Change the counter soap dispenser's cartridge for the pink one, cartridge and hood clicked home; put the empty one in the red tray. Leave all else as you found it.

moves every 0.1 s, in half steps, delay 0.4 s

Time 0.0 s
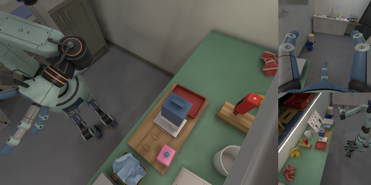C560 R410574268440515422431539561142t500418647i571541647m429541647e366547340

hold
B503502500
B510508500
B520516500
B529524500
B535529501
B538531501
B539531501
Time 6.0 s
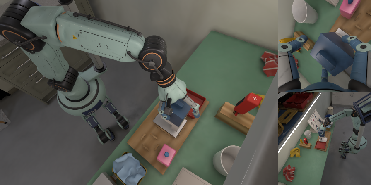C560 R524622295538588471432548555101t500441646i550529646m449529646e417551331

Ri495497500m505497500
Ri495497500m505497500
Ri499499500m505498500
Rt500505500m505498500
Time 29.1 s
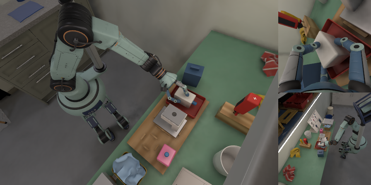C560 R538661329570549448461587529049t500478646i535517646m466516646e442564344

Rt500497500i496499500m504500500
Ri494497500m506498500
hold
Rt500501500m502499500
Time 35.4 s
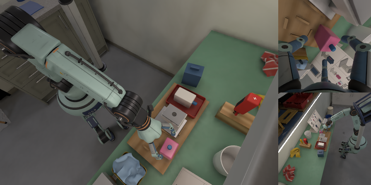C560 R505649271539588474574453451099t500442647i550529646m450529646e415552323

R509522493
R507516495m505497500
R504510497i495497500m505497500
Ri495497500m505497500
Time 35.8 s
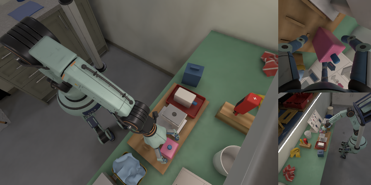C560 R509659268539589474574454451099t500442647i550529646m450529646e422557319

Rt500504500m505497500
Rt500505500i500500501m504497500
Rt500505500m500500501
Rt500505500
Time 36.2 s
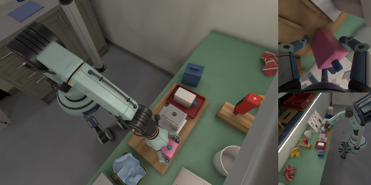C560 R511663266539588474574453451088t500448647i545526646m455526646e425559317

Rt500505500
Rt500505500i500500499
Rt500505500m500500499
Rt500505500
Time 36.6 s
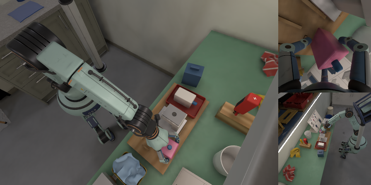C560 R511663266539588474574453451080t500453647i544525647m459524647e425559317

Rt500505500
Rt500505500
Rt500505500
Rt500505500
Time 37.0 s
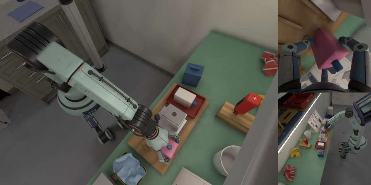C560 R511663266539588474574453451077t500459647i544525647m458524647e425559317

Rt500505500
Rt500505500
Rt500504499i494496500m506497500
Rt500509496i485491498m514492498
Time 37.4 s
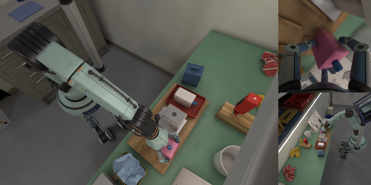C560 R511663266539588474574453451073t500465647i544525646m458524646e425559317

Rt500515494i478487496m522488495
Rt500515494i478488495m522488494
Rm521489495
Rt500513495
hold
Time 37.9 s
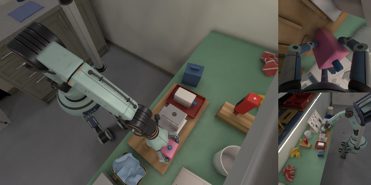C560 R511663266539588474574453451066t500471646i542523646m460522646e425559317

hold
Ri479490495
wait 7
R498480502
R494462503500498500500
R485460508496494501500
R478470513488488504500
R478478515477474509500
R481484513468462514500
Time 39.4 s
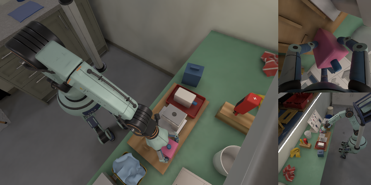C560 R511661266539589474574454451063t500472645i541522646m461520646e424558318

R485490512464456519500
R485492512462456521500
R485492512461454523500t500512496i478491495m521492495
R483494512459454526500
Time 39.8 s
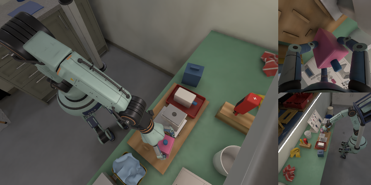C560 R506655269539587469582452469063t500472645i541522646m461520646e419554321

R483496512459456528500
R483496510460458530500
R485496510462458531500
R485498510462460533500
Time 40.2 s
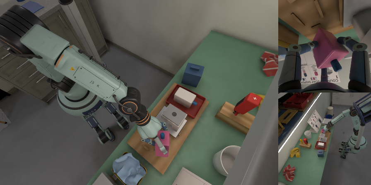C560 R503654270538583459592461506063t500472645i541522646m461520646e415552325

R483500512460460536500
R483502512463462537500
R485502510463462539500
R485504510463464539500
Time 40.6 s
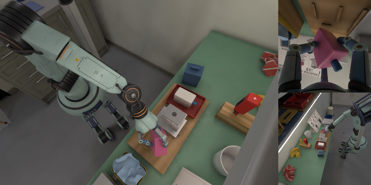C560 R499653272535576445588493548063t500472645i541522646m461521646e414550327

R485508508463466541500
R487510510465466543500
R489512508465468543500t500510496i477492495m521491494
R489512508466470545500
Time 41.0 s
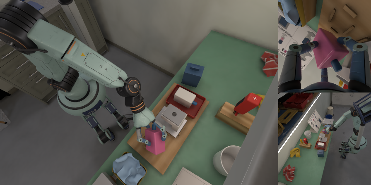C560 R496653274533568434567533567063t500473645i541522646m461521646e415550329

R489516508466472547500
R493518507466474547500t500509497m522490494
R493524505470478544500
R493528505475482538500
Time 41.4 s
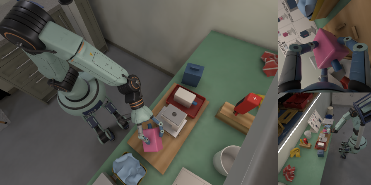C560 R493655275530559425533567566063t500473645i541523646m461522646e419552329

R494530503485488524500
R498528502493494511500m523491494
R500520500
R498514500
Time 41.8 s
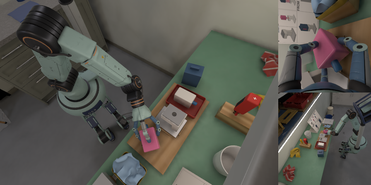C560 R491660277525549417496586550063t500473645i541524646m461522646e427556330

R498514500
R500516500
hold
Rm523492494
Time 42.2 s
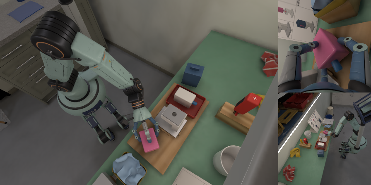C560 R491665277525547415487588545063t500473645i541524646m461522646e433560329

hold
hold
R500504498
R499500496t500508498i483494497m517494496
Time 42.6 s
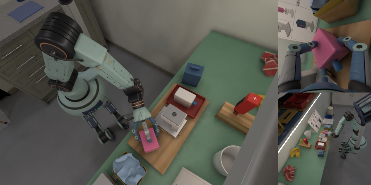C560 R491666277526545415487589544063t500472645i541522646m461521646e435561329

R499500496t500502499i494498499m506498499
Rt500499500i501500500m499500500
Rt500496500i503501500m498501500
Rt500494501i504502500m496502500
Rt500473501i513509500m487509500
R500500500t500474501i510507500m487509500
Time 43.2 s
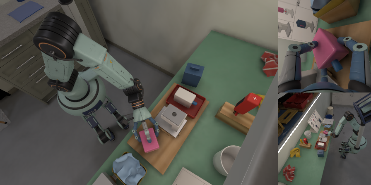C560 R491666277526546415487589544064t500472645i541523646m460521646e434561329

Rt500483500i504503500m494505500
Rt500496500i496498500m503499500
hold
hold
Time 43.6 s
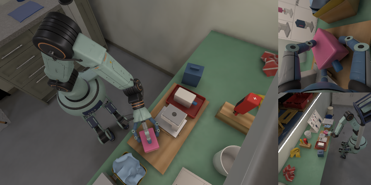C560 R491666277525547415487588545079t500462646i547526647m455524646e434560329

hold
R500494498511500505500t500497500i501502500m498502500
R501488494523500507500
R501486490536502509500i502501500
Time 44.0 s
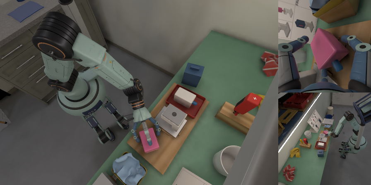C560 R491666277525547415487588545097t500445646i550528647m450528647e434560329

R503490490544502514500
R504490487548500516500
R504492485550500514500
R506492483550500512500
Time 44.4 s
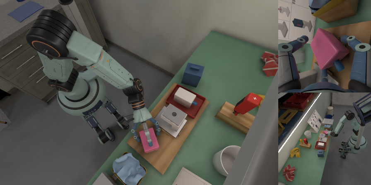C560 R491665276524552418485585550097t500444646i549528647m451528647e430558328

R506492481548500514500
R506494483550500514500
R504498485550500514500
R504500485550498514500
